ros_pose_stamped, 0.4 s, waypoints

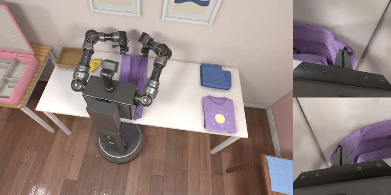R 585 -147 985, 1 0 -100, -99 -11 -1, 2. L 559 58 985, 0 0 -100, 99 11 0, 4. Base. Camera -574 -362 2344, 48 7 -88, 22 -97 4
right_pose: {position: {x: 0.5849, y: -0.1469, z: 0.9849}, orientation: {x: -0.746, y: 0.666, z: -0.002, w: 0.002}}
right_gripper: {position: 0.0025}
left_pose: {position: {x: 0.5593, y: 0.0579, z: 0.9853}, orientation: {x: 0.667, y: 0.745, z: 0.001, w: 0.002}}
left_gripper: {position: 0.0038}
base: {forward: 0.0000, left: 0.0000, turn_left: 0.000}

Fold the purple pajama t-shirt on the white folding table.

right_pose: {position: {x: 0.5450, y: -0.1577, z: 1.0228}, orientation: {x: -0.743, y: 0.669, z: 0.000, w: 0.002}}
right_gripper: {position: 0.0038}
left_pose: {position: {x: 0.5198, y: 0.0485, z: 1.0235}, orientation: {x: 0.667, y: 0.745, z: -0.002, w: -0.002}}
left_gripper: {position: 0.0004}
base: {forward: 0.0001, left: 0.0000, turn_left: 0.000}
